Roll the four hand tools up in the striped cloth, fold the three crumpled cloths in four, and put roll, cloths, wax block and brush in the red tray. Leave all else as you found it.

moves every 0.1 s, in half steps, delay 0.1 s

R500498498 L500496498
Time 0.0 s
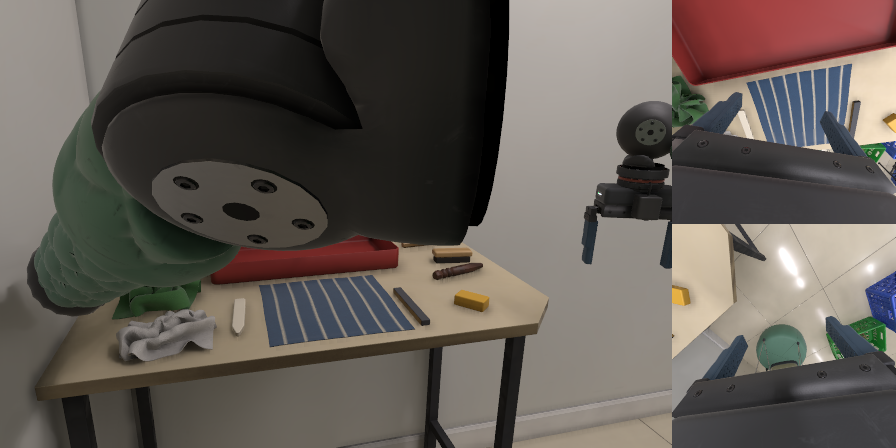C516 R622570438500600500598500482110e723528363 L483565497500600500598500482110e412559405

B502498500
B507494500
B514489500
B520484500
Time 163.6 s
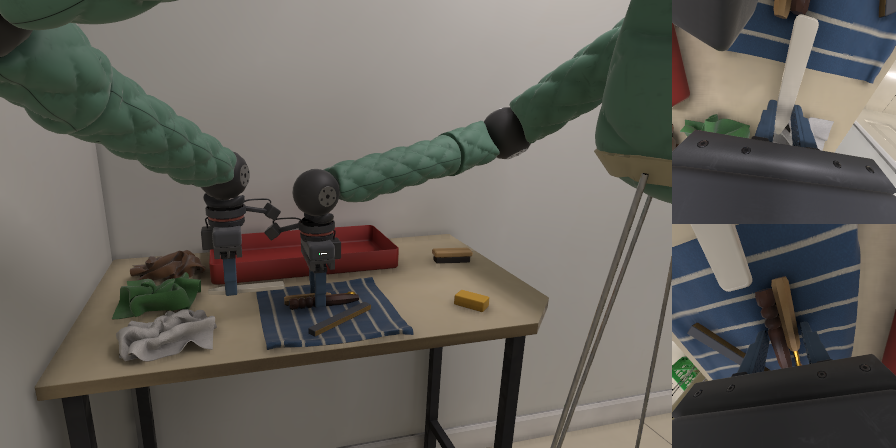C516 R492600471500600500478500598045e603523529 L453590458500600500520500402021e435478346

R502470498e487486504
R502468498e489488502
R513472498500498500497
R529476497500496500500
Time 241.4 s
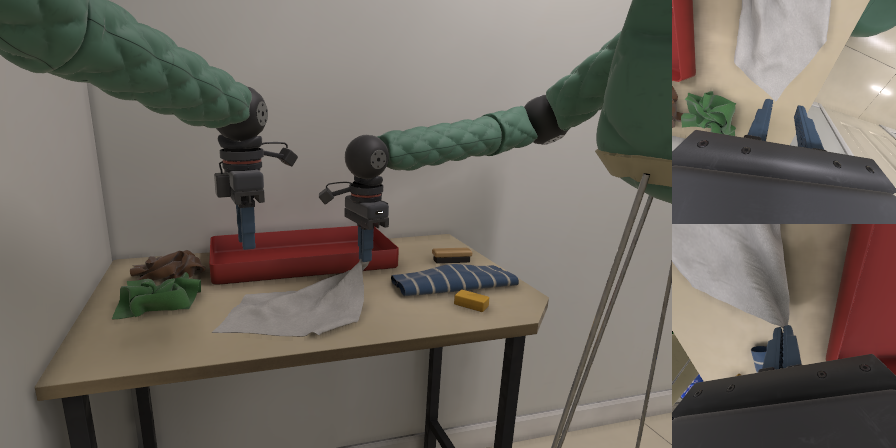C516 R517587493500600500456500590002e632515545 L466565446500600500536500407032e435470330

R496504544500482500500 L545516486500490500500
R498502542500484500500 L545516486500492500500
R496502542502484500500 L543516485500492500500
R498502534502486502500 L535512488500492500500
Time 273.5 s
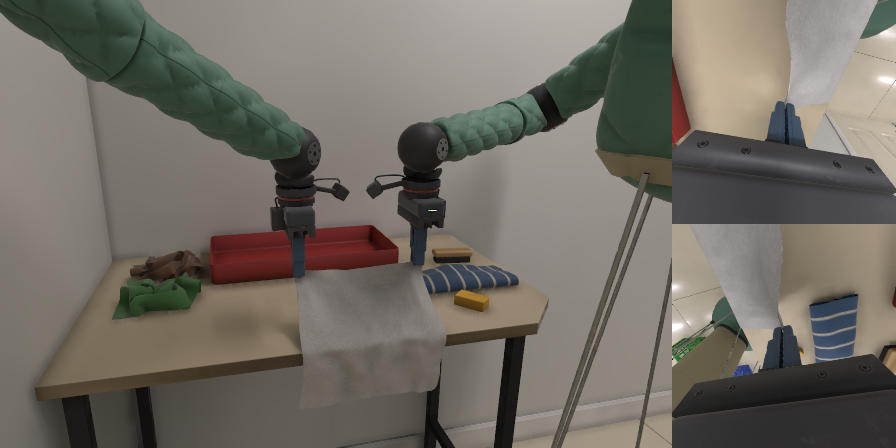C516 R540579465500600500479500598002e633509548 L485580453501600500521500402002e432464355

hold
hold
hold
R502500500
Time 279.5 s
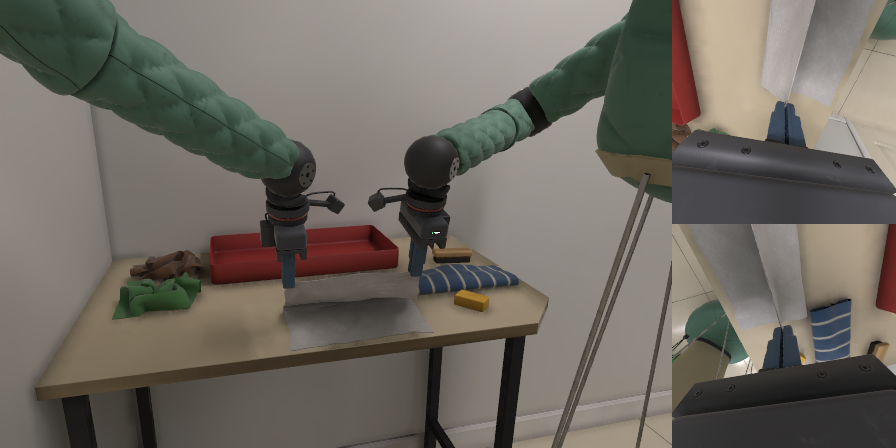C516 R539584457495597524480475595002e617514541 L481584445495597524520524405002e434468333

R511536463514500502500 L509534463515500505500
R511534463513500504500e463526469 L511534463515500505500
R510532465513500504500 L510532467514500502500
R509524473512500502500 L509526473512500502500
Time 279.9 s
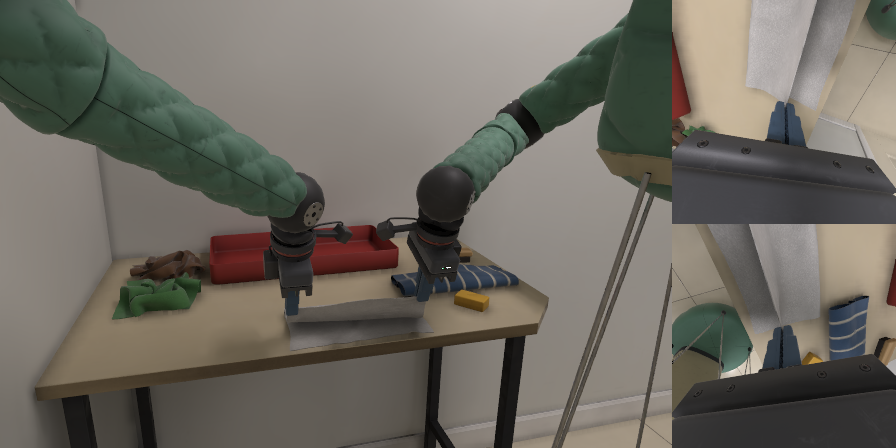C516 R541592449492593535480464591002e610521534 L483592436493594535519535408002e437474323

R506516481510500502500 L506518479510500502500
R504508491 L504508489
hold
hold
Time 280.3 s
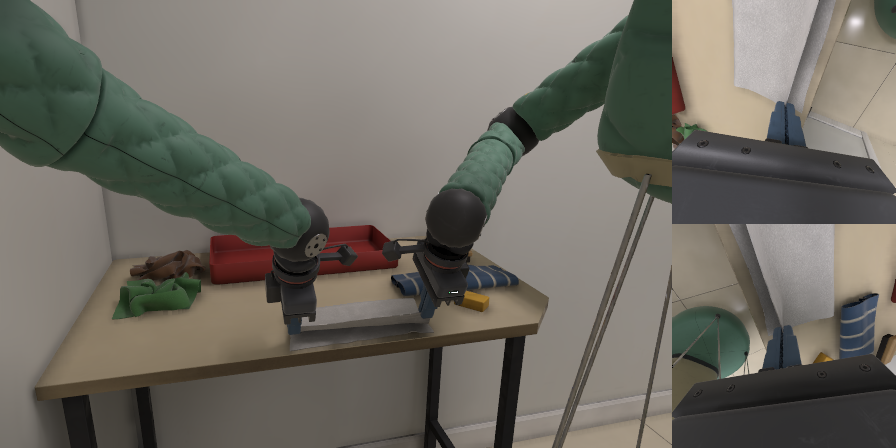C516 R541596445491591540481459589002e608523531 L484596433492591540519541411002e439476319

R504498501
hold
R502498498 L502498498
R503506492502500500500 L503504494502500502500
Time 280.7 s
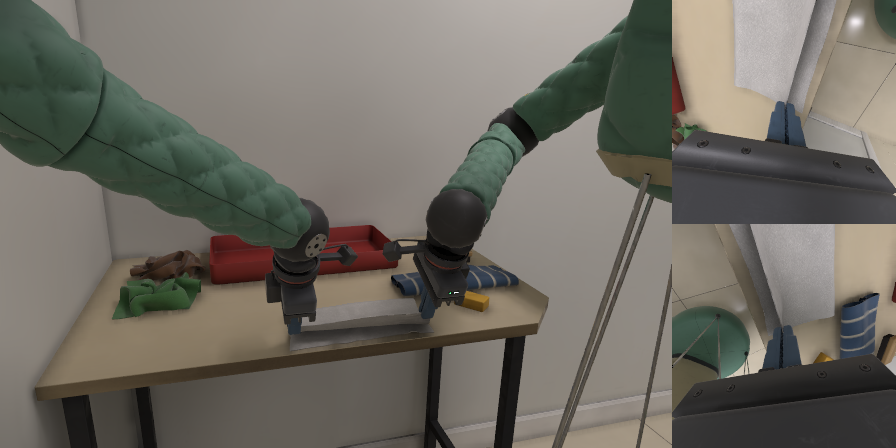C516 R541596446491591540481459589002e608523531 L484596433492591540519541411002e439476319

R504514489504500501500 L504512491504500503500
R504516489506500501500 L504516487504500501500
R504514491 L504514489504500501500
R503506492 L503508492
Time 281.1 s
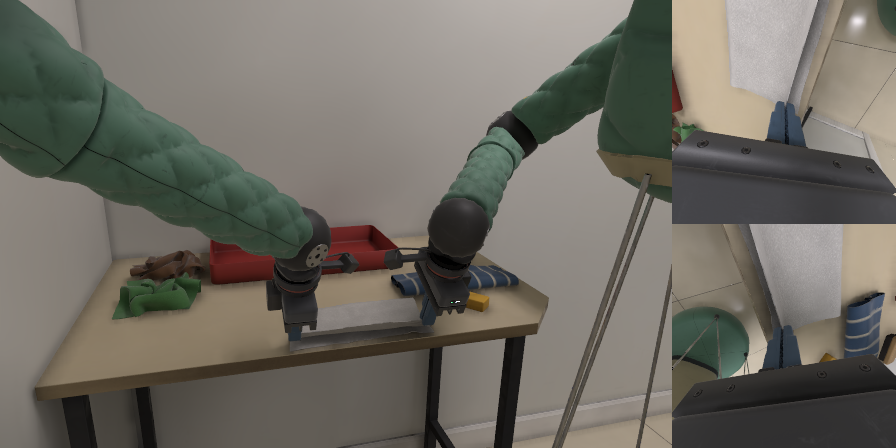C516 R542599443491590542481457588002e606526528 L484599431491590542519543411002e440478317

L502500498502500500500
hold
hold
R502498500
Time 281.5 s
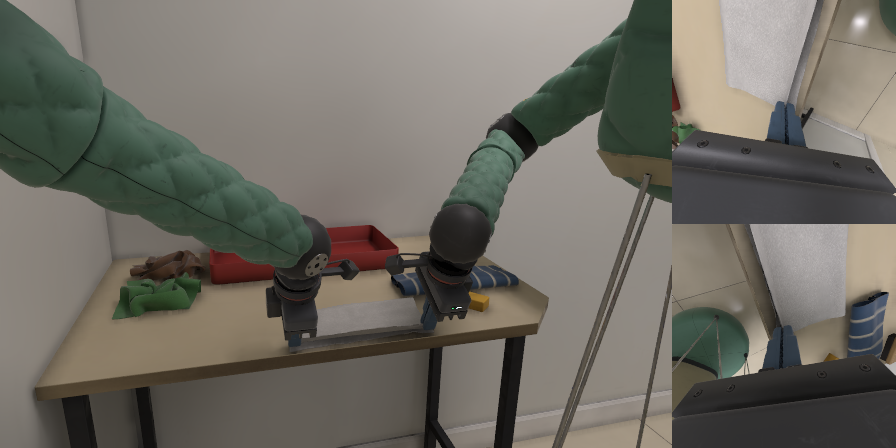C516 R542600443491590542481457588002e606526528 L484600430491590543519544412002e440478316

R502498500502500500515 L504496499500500500515
hold
L502496498
hold
hold
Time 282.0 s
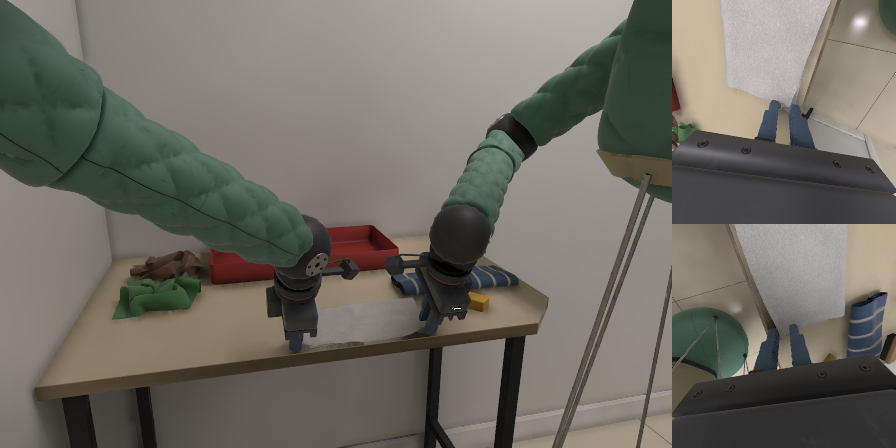C516 R542600443491590543481456588017e606526527 L484600430491590543519544412017e440478316

R502496498
hold
R502496498 L502496498500500502503
R504496499500500500505 L502494498500500500505
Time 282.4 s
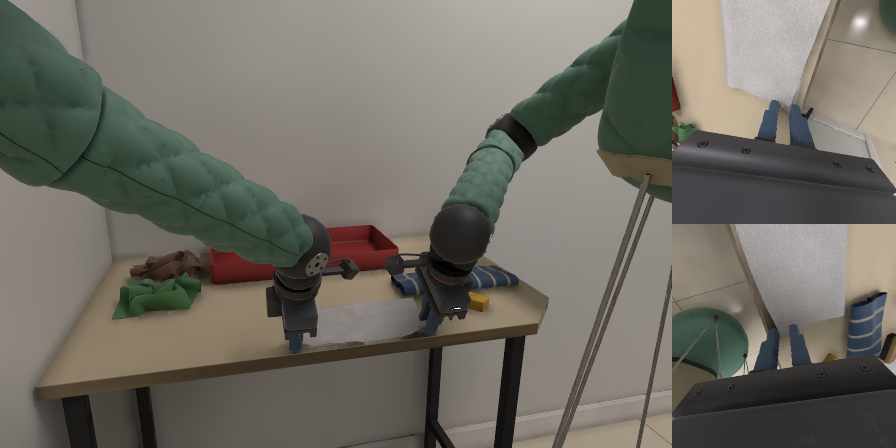C516 R542599443491590543481456588017e606526527 L484600430491590543518544412017e440478316

R505488495496500499500 L505486495498500500500
R504476489492500499507 L506476489494500499500
R504470487492500499500e497490506 L504470487492500499500e493476503
R506470487492500499500 L504470487490500498503
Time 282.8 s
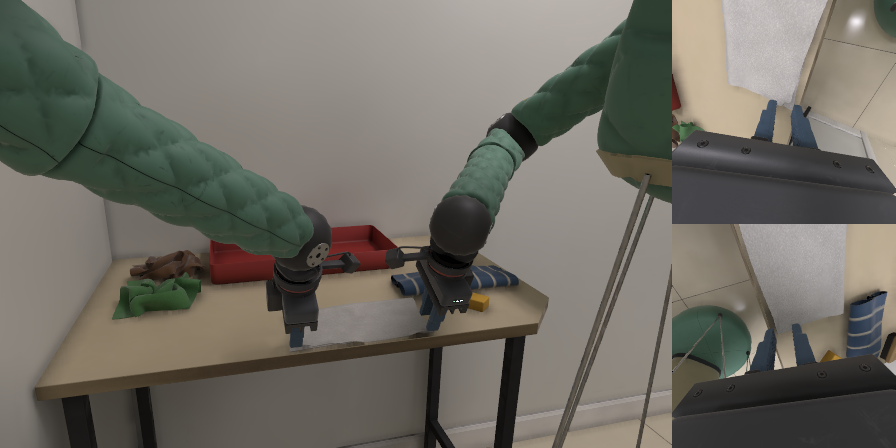C516 R542595441492592539481460590024e606525528 L485596428492592539519540410022e439475315

R499478496492496499500 L504478491492494497500
R488488510492488497500 L503488496494488497500
R478490522493478495500 L502492498493480495500
R470488531491472492503 L504494501494472491500
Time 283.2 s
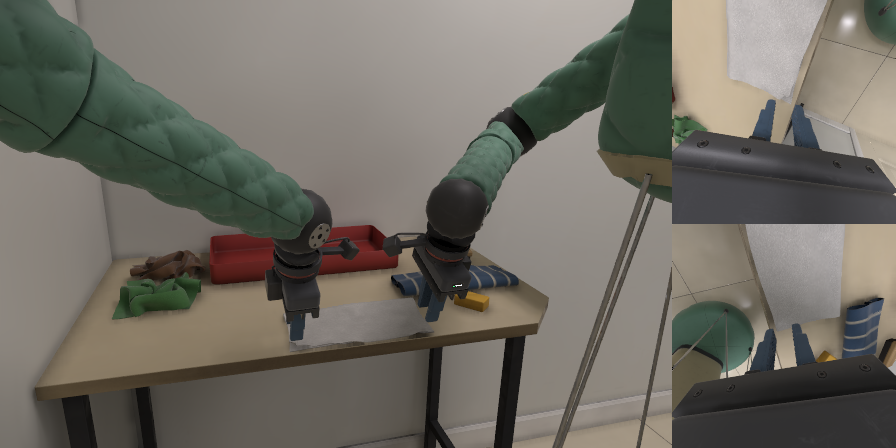C516 R539592442491594533471466590024e606521532 L485593427492594534528535410025e439473315

R465486536490468490500 L504492501492468488500
R465486534488466490504e494444531 L504490499492466490503
R465486534488466490500 L504490499492466490500
R467486535490468490500 L504492499492468490504
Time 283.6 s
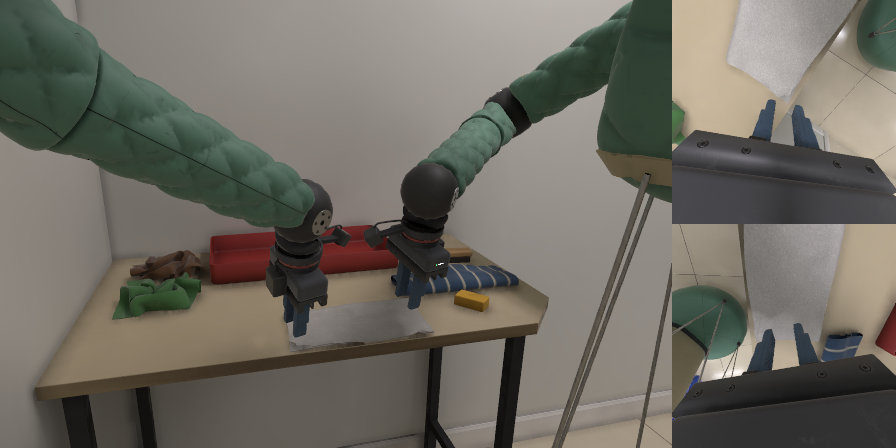C516 R531590450492597522447477582028e606509538 L485591427492596526553526419025e439474317

R467486535490468490500 L504492499492468490500
R466484532489468492500 L504492499494468489500
R465484536489466492500 L504492501494468489500e495496517
R467486535488466490503 L504492499492468490500e494498519
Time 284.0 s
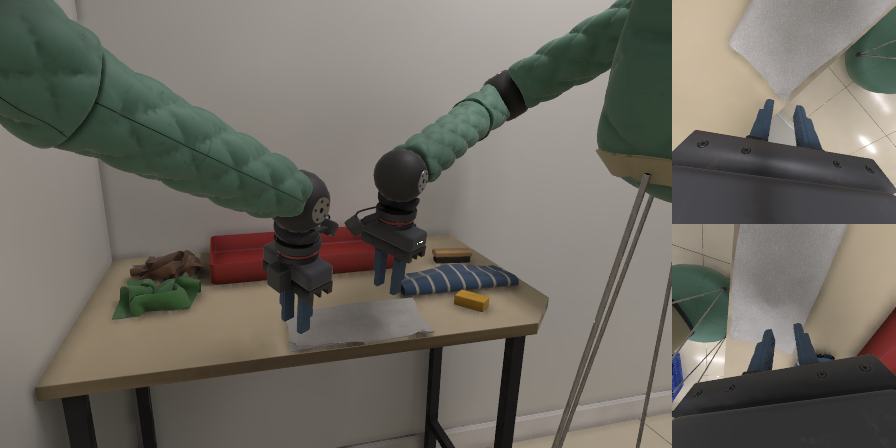C516 R523587458495599513427488567028e605500543 L485590427495598519573517434029e438475319

R464490528490468490500 L504492501492466490500
R458496519491466492500 L504496501492466490503
R452502506495466495500 L502502502493468493500
R448508497496466497500 L501506504495466495500
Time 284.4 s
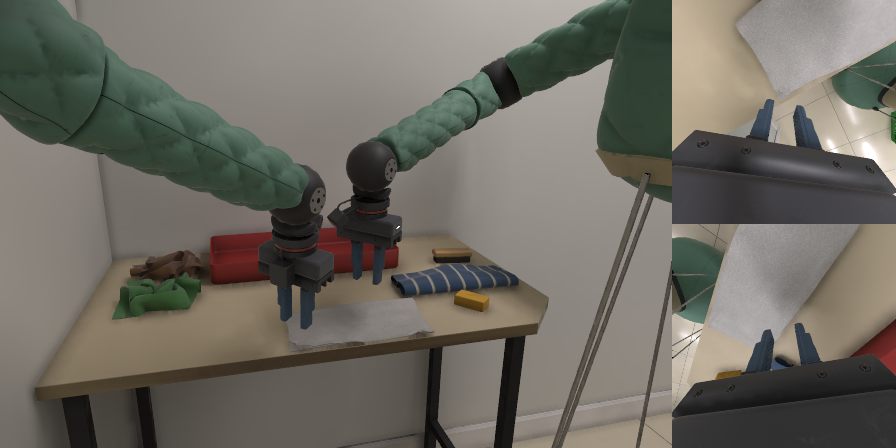C516 R513587462499600506411497546031e600495543 L485590427498599512588507454032e438476321

R445512490496466497500e448492474 L503506507497466495500
R445512490496466497500 L505506507497468495500
R445512490496468497500 L503506507495468495500
R445512490496468497500 L503506507495466495500
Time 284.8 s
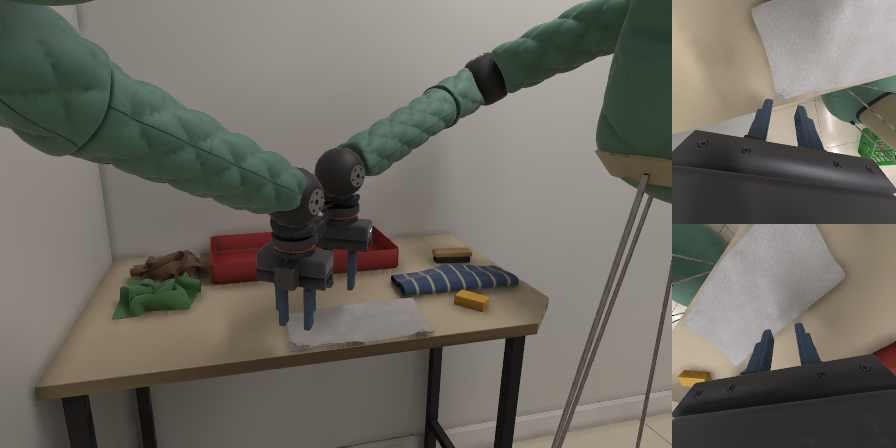C516 R500590460501600503402500522031e590493537 L485592429499600508597503478032e438479324

R445512490496466499500 L503506507495466495500e498510522
R447512490496466499500 L503506507494468497500
R445512490496466497500 L503506507494466497500
R445510490496466497500 L503508505497466495500
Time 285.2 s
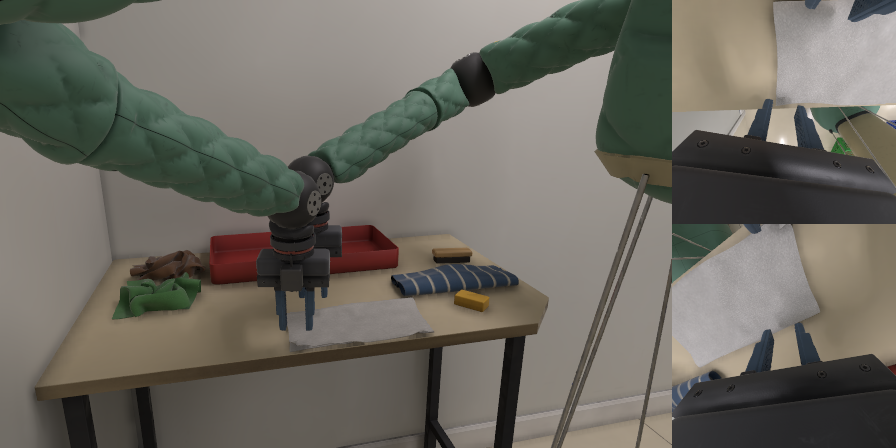C516 R488594458503600500400503496031e580494530 L485594430501600504600499504032e438481327

R453508491498472500500 L503506505497472495500
R467506494498480500500 L504502503496478497500
R484502497498488500500 L504498503498488500500
R496498497 L504498503500496500500
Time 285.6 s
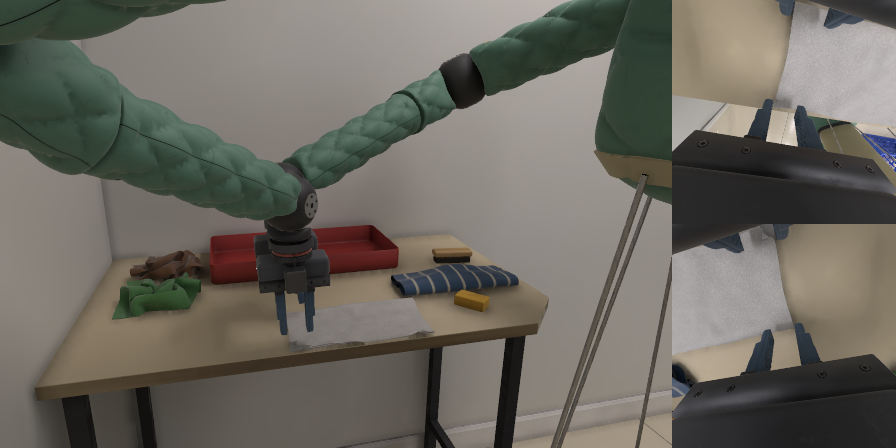C516 R479596457504600499402504479031e574494525 L485596431503600502598497520032e438483328

R502496500
hold
hold
hold
hold
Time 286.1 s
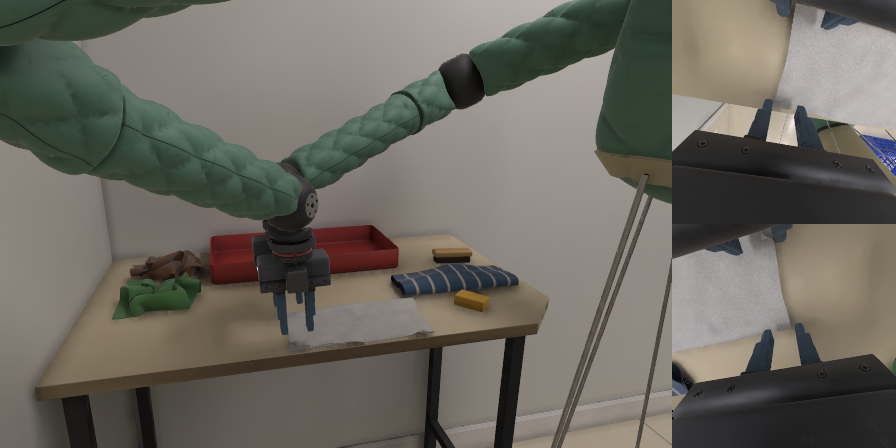C516 R479596457504600499402504479031e574494525 L485596431503600502598496521032e438483328

R502496498
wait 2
R502508498e490504488 L500506498
R503518496502500500500 L499518496498500500500
R503522494 L499522496
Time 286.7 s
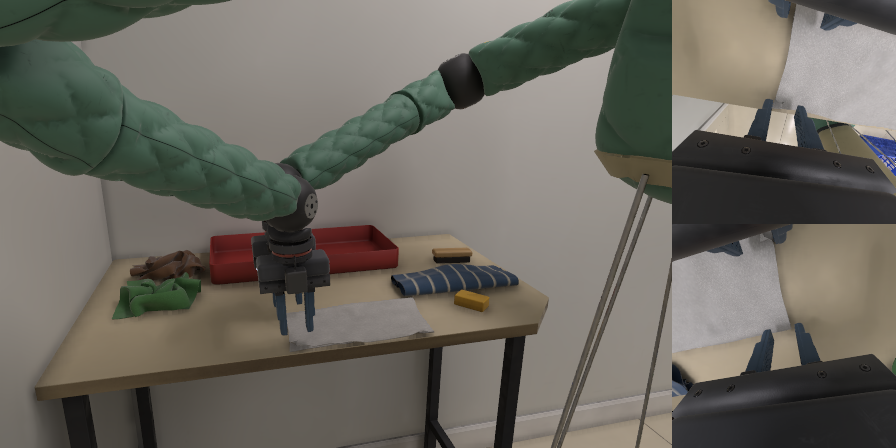C516 R479597456504600499402504479031e573495524 L485597431503600502598497521032e438484328

R503522494 L498520498
R502516498 L500514498
R502508500 L502508500
R504504501 L504504501
